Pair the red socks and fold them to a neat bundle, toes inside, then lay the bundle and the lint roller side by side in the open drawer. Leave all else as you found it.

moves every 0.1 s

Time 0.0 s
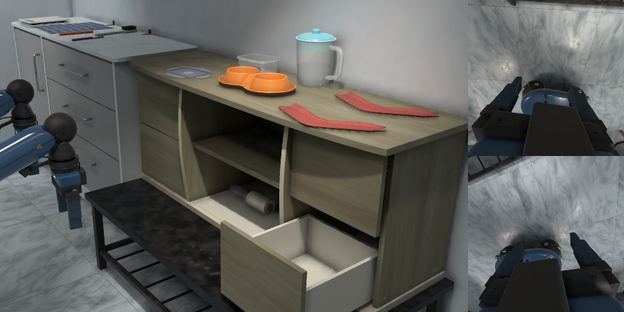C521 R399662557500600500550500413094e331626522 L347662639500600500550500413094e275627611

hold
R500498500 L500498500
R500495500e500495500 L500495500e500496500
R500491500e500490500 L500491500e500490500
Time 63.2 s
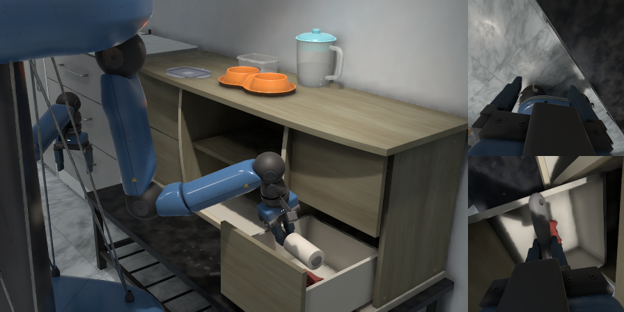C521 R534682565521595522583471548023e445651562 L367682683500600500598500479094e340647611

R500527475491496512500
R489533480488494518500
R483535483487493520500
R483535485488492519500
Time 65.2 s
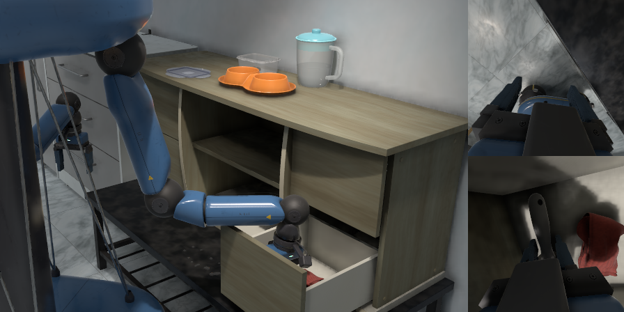C521 R526711554483599500578514561037e457649562 L367682683500600500598500479094e340647611

R500493500
R500482500
R502470498500500498504
R505459494499500494500
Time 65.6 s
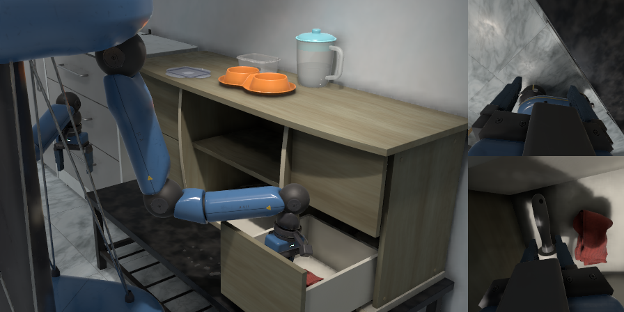C521 R527702554486599500578511561037e456649561 L367682683500600500598500479094e340647611

R509454489498500489513
R513455484497500486500
R516456481497500484509
R518457480497500482500
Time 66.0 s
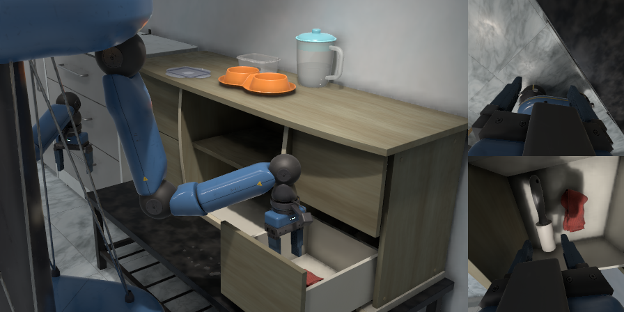C521 R533682547508600495579496561059e454650561 L367682683500600500598500479094e340647611

R517458480497500482508
R516458481497500482500
R513465485498499485503
R509476489498500490500
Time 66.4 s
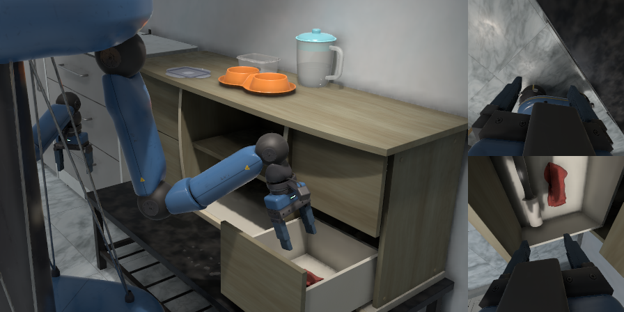C521 R539665539532594492576479562070e453650560 L367682683500600500598500479094e340647611

R506487494499500495500
R502495498
hold
R500500500
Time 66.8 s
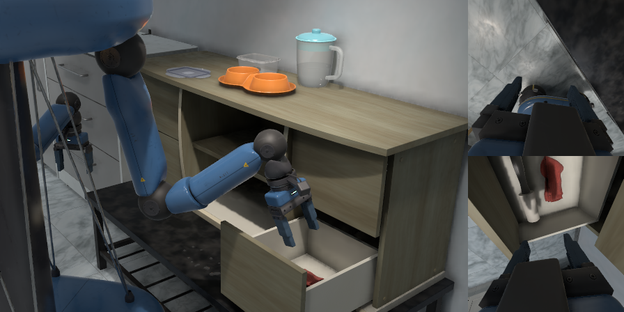C521 R540663538535593492575478562070e453650559 L367682683500600500598500479094e340647611

hold
hold
hold
hold
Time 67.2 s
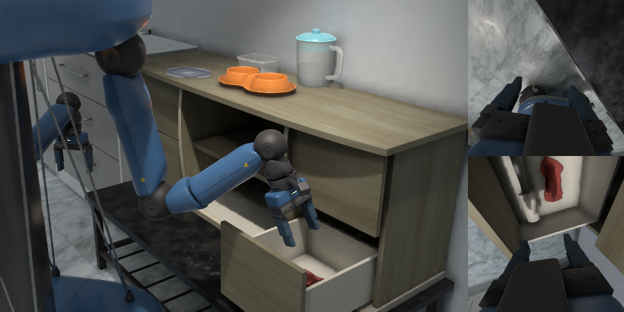C521 R540663538535593492575478562070e453650559 L367682683500600500598500479094e340647611

hold
hold
hold
hold
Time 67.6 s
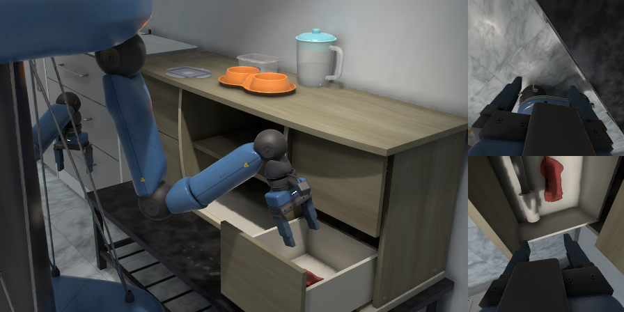C521 R540663538535593492575478562070e453650559 L367682683500600500598500479094e340647611

hold
hold
hold
hold
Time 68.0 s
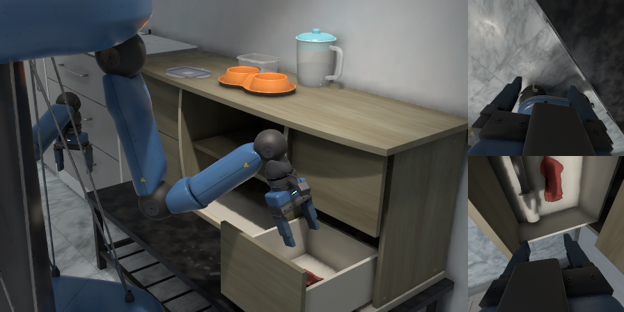C521 R540663538535593492575478562070e453650559 L367682683500600500598500479094e340647611

done
